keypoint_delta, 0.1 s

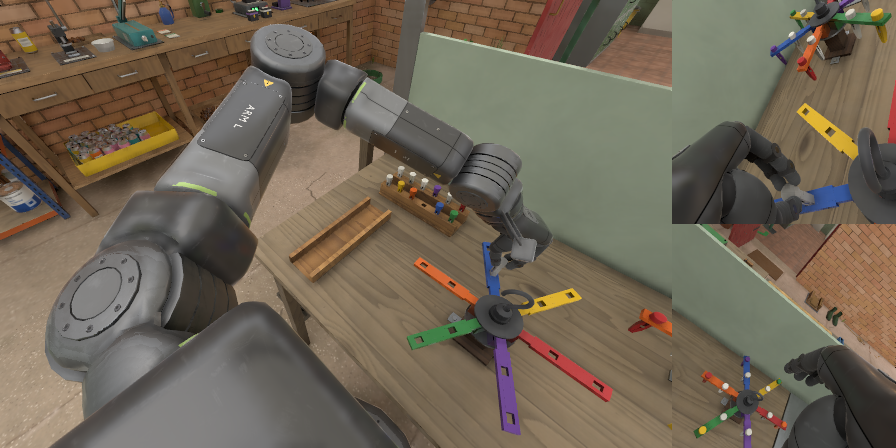R 494 78 11, 0 100 0, 71 0 71, 96, tips 15 -12 123, 21 106 124, 4 106 125, -13 107 122, -28 104 102. L 307 431 281, 4 100 3, -100 4 -3, 9, tips 15 -32 124, 24 -55 125, 6 -59 125, -10 -43 56, -21 -41 51. Base. Head 45 48. Camera 588, -1 75 66, 100 2 0

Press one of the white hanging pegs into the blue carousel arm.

R500500500 L500519500510500501491501500t501488496i499505498m500507497r500501500l500500500 B500500500 E499500
